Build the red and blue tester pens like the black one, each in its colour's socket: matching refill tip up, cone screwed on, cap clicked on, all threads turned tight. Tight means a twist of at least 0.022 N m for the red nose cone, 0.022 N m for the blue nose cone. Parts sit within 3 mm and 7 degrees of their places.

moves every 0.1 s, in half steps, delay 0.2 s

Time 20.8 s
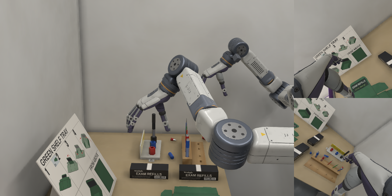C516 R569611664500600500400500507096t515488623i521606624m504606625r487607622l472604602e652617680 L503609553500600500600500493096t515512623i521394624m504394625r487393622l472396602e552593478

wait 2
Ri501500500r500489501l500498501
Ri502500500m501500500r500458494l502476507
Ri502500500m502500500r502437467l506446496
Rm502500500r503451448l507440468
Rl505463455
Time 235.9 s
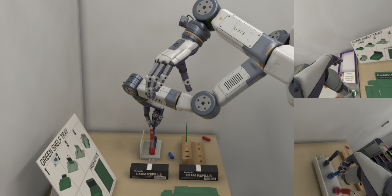C516 R506647668500600500586500551005t515536625i524556626m506556625r490543556l478542551e556608613 L516566507500600500592500540096t515512623i521394624m504394625r487393622l472396602e595549464

R500500500t500493500i500508500m500508500r500498503l500498504
Rt500495500i499505500m500506500r500499503l500499503
Rt500498500m500503500r500498506l501498505
Rr500499505l501500503
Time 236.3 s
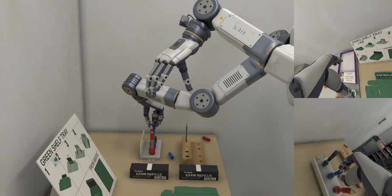C516 R507647668500600500588500548016t515531625i524562626m506561625r490542557l478541552e555607613 L516566508500600500592500540096t515512623i521394624m504394625r487393622l472396602e595549464

Rr500500504l500500503
Rr500500502l500500502
Rr500500502
Rl501500501
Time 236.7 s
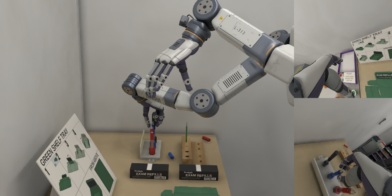C516 R507647668500600500588500548021t515529625i523564626m506564625r490541563l478540557e555607613 L516566508500600500592500540096t515512623i521394624m504394625r487393622l472396602e595549464

Rr500500502l501500501
hold
Rl500499501
R499500498500482500500e505504477
R499500498500448500500e526526459
R501500497500414500500
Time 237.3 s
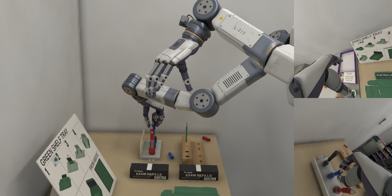C516 R507647668500600500587500549021t515529625i523564626m506564625r490541566l479539559e555607613 L516566508500600500592500540096t515512623i521394624m504394625r487393622l472396602e595549464

R504500499502390499500
R504498499502378499500e599588492
R502500499502370499500
R502500499500370500500e605572532
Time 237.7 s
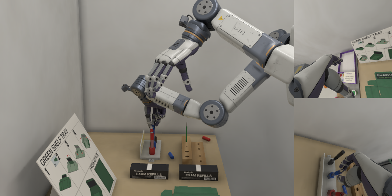C516 R507647667500600500548500588021t515529625i523564626m506564625r490541566l478539559e563615606 L516566507500600500592500540096t515512623i521394624m504394625r487393622l472396602e595549464

R501500502500370500500e612564581
R501500502500372500500e619550636
R503502501499372498500e609528646
R502502499499370498500
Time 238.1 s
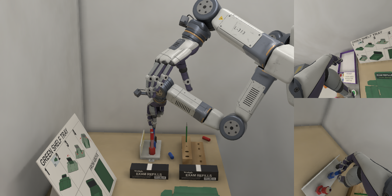C516 R507646668500600500468500595021t515529625i523564626m506564625r490541566l478539559e583629612 L516566507500600500592500540096t515512623i521394624m504394625r487393622l472396602e595549464

R501500502498370501500
R501498502498372501500
R501500504498372501500
R499500504497372499500e503450609
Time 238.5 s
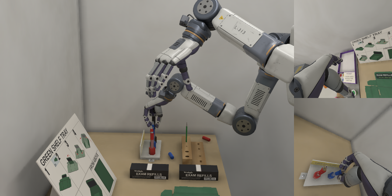C516 R507647667501600501408500539021t515529625i523564626m506564625r490541566l478539559e601632637 L516566508500600500592500540096t515512623i521394624m504394625r487393622l472396602e595549464

R498500507497372499500
R498498507497372499500
R498498505497372499500e435426568
R497498503497372499500
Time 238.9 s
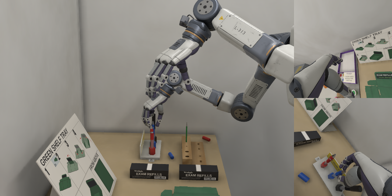C516 R507647667501600502409501459021t515529625i523564626m506564625r490541566l478539559e603624657 L516566508500600500592500540096t515512623i521394624m504394625r487393622l472396602e595549464

R497498503497370499500
R499498503497370499500
R499498504497370499500
R499498504499378498500
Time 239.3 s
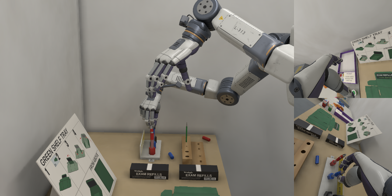C516 R507647668500600501470501405021t515529625i523564626m506564625r490541566l478539559e589610668 L516566508500600500592500540096t515512623i521394624m504394625r487393622l472396602e595549464

R499498503500390500500
R498498501500418500500t500506500i500494500m500495500
R500498500500456500500
Rt500506500i500494500m500495500
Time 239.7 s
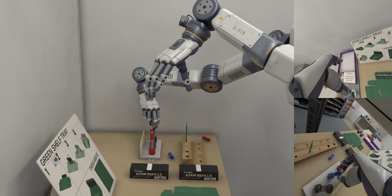C516 R507647668500600500544500410020t515529625i523564626m506564625r490541566l478539559e570595666 L516566508500600500592500540096t515512623i521394624m504394625r487393622l472396602e595549464

R503500501500498500500t500506500i500494500m500495500
Rt500506500i500494500m500495500
Rt500501499i500499499m500495500
R497502499t501505499i500496499m500499500
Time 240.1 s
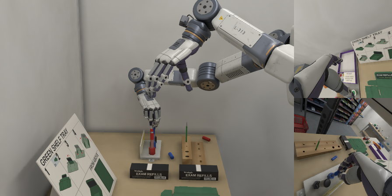C516 R507646668500600500554500416007t515536625i524557626m506557625r490541566l478539559e566592664 L516566508500600500592500540096t515512623i521394624m504394625r487393622l472396602e595549464

Rt501510497i499494498m500498498r500500499l501500499
Rt501514496i498492498m500497498r500500497l501500497
Rt501515495i498492497m500495497
R501500502500518500500t502514495r500500497l501500497
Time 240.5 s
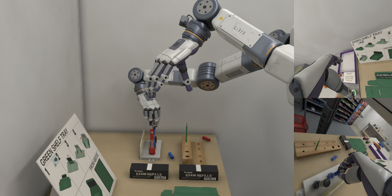C516 R507646668500600500554500416005t515537625i525556626m506556625r490541566l479539559e566592664 L516566507500600500592500540096t515512623i521394624m504394625r487393622l472396602e595549464

R500502500500552500500r500500497l501501497e545516531
R503502501500590500500m499493497
R503502501500616500500t503513496r500500497l500500498
R504502501500628500500l500500498e620570532
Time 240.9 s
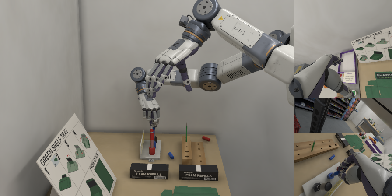C516 R506647668500600500536500407004t514537625i525556626m507557625r490540562l479539555e568593666 L516566507500600500592500540096t515512623i521394624m504394625r487393622l472396602e595549464

R502500499501632502500r500501497
R502500499501634502500
R502502499501634502500m500495497r500501498l500501499e609578474
R502502499499636503500
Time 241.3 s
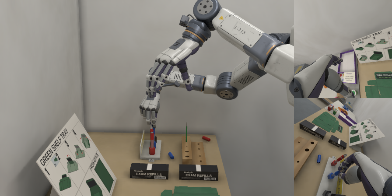C516 R507647668501600501458501409004t514537625i525555626m506556625r490541558l479540553e588604672 L516566508500600500592500540096t515512623i521394624m504394625r487393622l472396602e595549464

R502500499501636502500e570572441
R501500497501636502500r499501499l500501499
R499500496501634502500e515566412
R497500497501634502500
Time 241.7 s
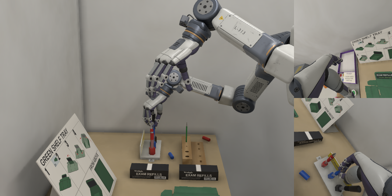C516 R507647668501600500404501473004t514537625i525555626m506557625r490541557l479541552e606618666 L516566508500600500592500540096t515512623i521394624m504394625r487393622l472396602e595549464

R497500497503634501500
R499500496503634501500
R499500496502636499500
R497500497500634500500
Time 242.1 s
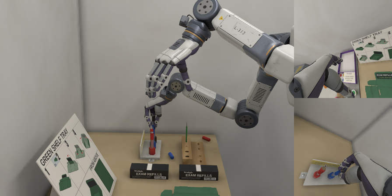C516 R507647668500600500417500556004t514537625i525556626m506557625r490542557l478541551e605629649 L516566508500600500592500540096t515512623i521394624m504394625r487393622l472396602e595549464

R497498497502636499500
R497498499502636499500
R497498499502636499500e369442390
R498498501499634498500i497491497r500501499e364418392
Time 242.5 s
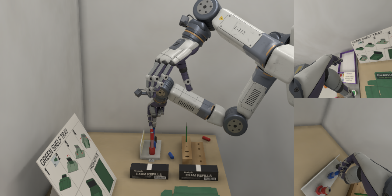C516 R507647668499600500488500599003t514538625i525556626m506556624r490542557l478541551e589630630 L516566508500600500592500540096t515512623i521394624m504394625r487393622l472396602e595549464

R499500496499634498500e361392408
R499498498501632497500e367370448
R499500498501634497500e372350482
R497500499499626498500e393348521
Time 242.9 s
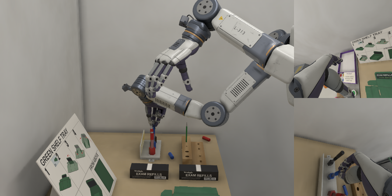C516 R507647668499600500568501573003t514538625i524556626m506555624r490543556l478541551e565617612 L516566507500600500592500540096t515512623i521394624m504394625r487393622l472396602e595549464

R499500496499614498500e421366554
R499498496500586500500t502507498i499495498m500498499e454408557
R499498498500548500500t499500500i500499500m500499500
Rt500498500i500502500m500502500
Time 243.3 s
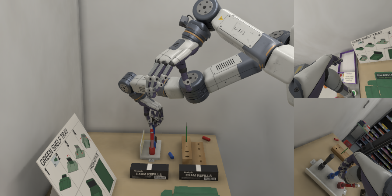C516 R507647668500600500600500504003t514538625i524556626m506555624r490543556l478541551e545591613 L516566508500600500592500540096t515512623i521394624m504394625r487393622l472396602e595549464

Rt500496500i500504500m500504500
Rt501492499i500508499m500510500r500499502l500499501
Ri499509499m500510500r501497503l501497503
Rt501496500i500505500m500504501r500498506l501498505
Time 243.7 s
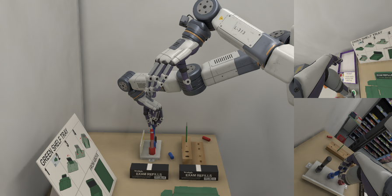C516 R506647668500600500600500491010t514534625i524559626m506559624r490543556l478541551e543585618 L516566508500600500592500540096t515512623i521394624m504394625r487393622l472396602e595549464

Ri500501500r500499504
Rt500501500l500500502
Rr500500502l500501503
Ri500499500r500500502
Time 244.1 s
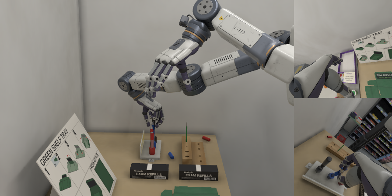C516 R507647668500600500600500491022t515529625i524565626m506565625r490540562l479539556e543585618 L516566508500600500592500540096t515512623i521394624m504394625r487393622l472396602e595549464

Rr500500502
Rr500500502l500500501
R500500500500494500500r500500502
R499502498500464500500r500500502e498502460
R499502498500428500500l501499501
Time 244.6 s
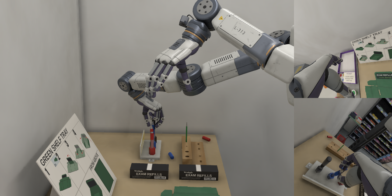C516 R507647668500600500600500491020t515529624i524564626m506564625r490540565l478540559e543585618 L516566508500600500592500540096t515512623i521394624m504394625r487393622l472396602e595549464

R501502496500394500500e520540389
R501498497502376499500
R501498496502368499500
R501498497502364499500e575578395
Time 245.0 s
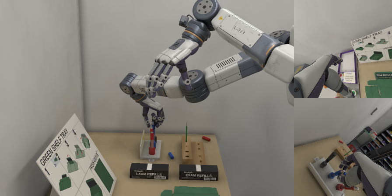C516 R506647668499600499593501538020t515529624i524564626m506564625r490540566l479539560e544588606 L516566508500600500592500540096t515512623i521394624m504394625r487393622l472396602e595549464

R504498501502366499500e596606436
R503498503502366499500e620636491
R503498501502368499500e632646548
R499500498502368499500e623620571
